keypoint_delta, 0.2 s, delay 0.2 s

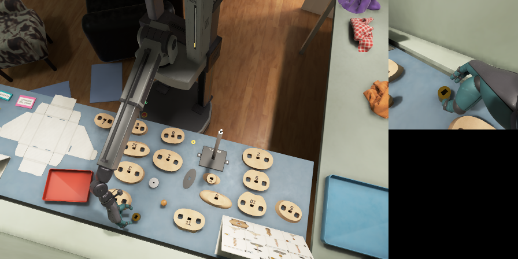R -322 1365 38, 52 85 -2, -3 0 -100, 53, tips 15 14 122, 24 82 123, 6 82 123, -9 31 78, -18 32 70. Base. Camera 2178, 0 94 34, 100 0 0

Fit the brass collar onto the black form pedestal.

R502514496498501506500501497t500500500i500500500m500500500r500500499l500501500 B500500500
